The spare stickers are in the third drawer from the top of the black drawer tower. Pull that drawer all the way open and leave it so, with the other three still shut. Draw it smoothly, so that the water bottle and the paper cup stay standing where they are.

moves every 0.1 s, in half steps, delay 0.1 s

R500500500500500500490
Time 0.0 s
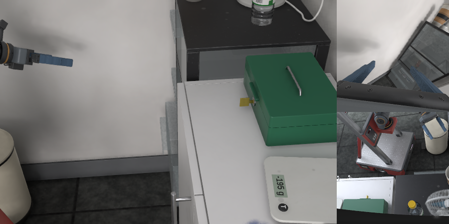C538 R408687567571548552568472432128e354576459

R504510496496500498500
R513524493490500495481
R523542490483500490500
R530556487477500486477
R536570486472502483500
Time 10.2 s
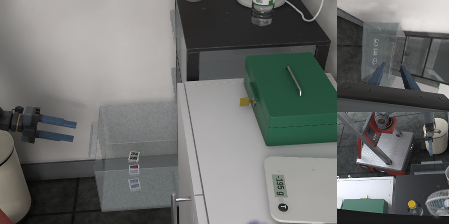C538 R413751549595532506532405502054e346623536

hold
hold
hold
hold
hold
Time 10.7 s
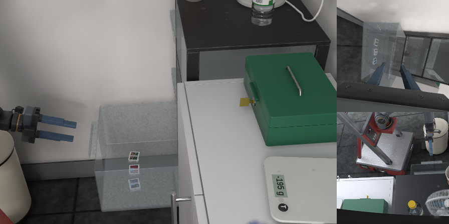C538 R413751549595532506532405502054e346623536

done
